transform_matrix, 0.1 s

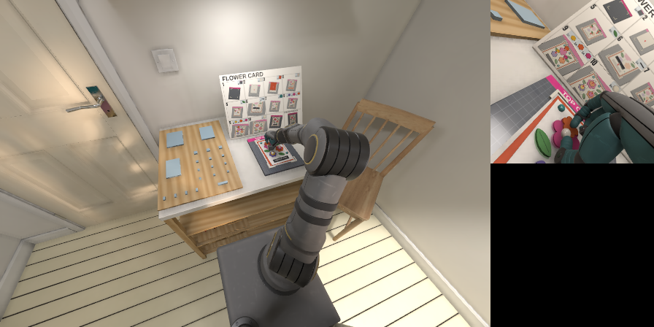R 534 -155 20, 14 1 -99, 99 6 14, 7, tips 15 25 90, 15 54 92, 6 37 62. Base. Head -18 50. Camera 13 135 578, 61 -20 -77, -31 -95 0
matrix: -0.063 0.988 0.141 0.534 0.998 0.063 0.008 -0.155 -0.001 0.141 -0.990 0.020; gripper: 0.007; thumb: 0.015 0.025 0.090; index: 0.015 0.054 0.092; middle: 0.006 0.037 0.062
base: 0.000 0.000 0.000
head: -0.313 0.873

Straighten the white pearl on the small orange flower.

matrix: -0.064 0.988 0.141 0.533 0.998 0.063 0.008 -0.155 -0.001 0.141 -0.990 0.022; thumb: 0.015 0.026 0.091
head: -0.311 0.873
